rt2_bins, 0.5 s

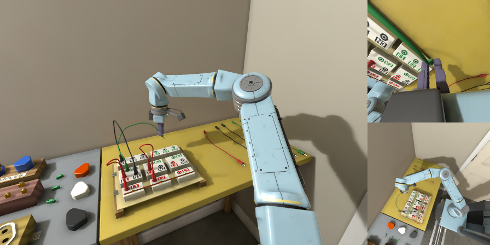R 621 50 103, 3 5 -100, 86 -51 0, 10. Camera 0 198 426, 84 -35 -41, -39 -92 -4

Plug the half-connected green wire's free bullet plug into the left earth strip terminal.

0 105 144 127 174 100 75 254
